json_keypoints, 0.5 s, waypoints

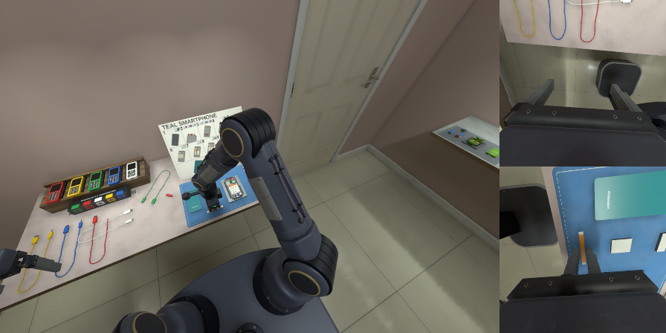R 430 -23 31, 0 0 -100, 100 0 0, 15. L 324 470 225, 0 0 -100, 0 -100 0, 110. Base. Head -24 50. Camera 43 -29 736, 59 -26 -76, -40 -92 0
{"right": {"points": [429.7, -23.3, 151.4, 412.5, -23.4, 31.3, 447.3, -23.3, 31.4]}, "left": {"points": [324.4, 470.4, 344.9, 324.1, 405.1, 225.0, 324.1, 535.1, 224.8]}, "base": [0.0, 0.0, 0.000], "head": [-0.415, 0.870]}

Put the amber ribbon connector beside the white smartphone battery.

{"right": {"points": [429.5, -23.1, 137.6, 412.3, -23.2, 17.6, 447.1, -23.1, 17.7]}, "left": {"points": [324.3, 470.1, 344.9, 324.1, 405.0, 225.0, 324.1, 535.0, 224.9]}, "base": [-0.1, 0.0, 0.000]}
